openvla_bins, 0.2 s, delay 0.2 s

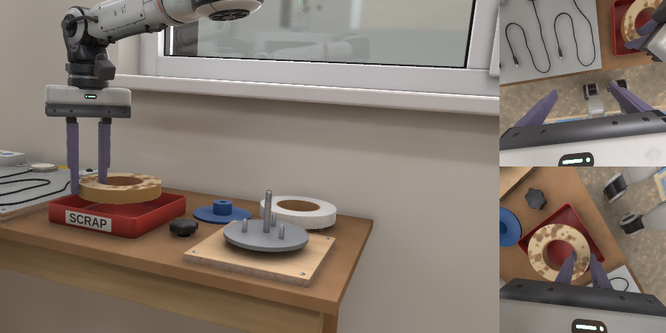R -273 33 784, -6 98 18, -89 3 -45, 33. L -478 -90 728, -6 98 18, 93 12 -36, 128. Base. Camera 253, 6 -98 -18

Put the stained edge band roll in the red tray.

128 138 130 128 128 128 46 128 128 128 128 128 128 255 128 128 128
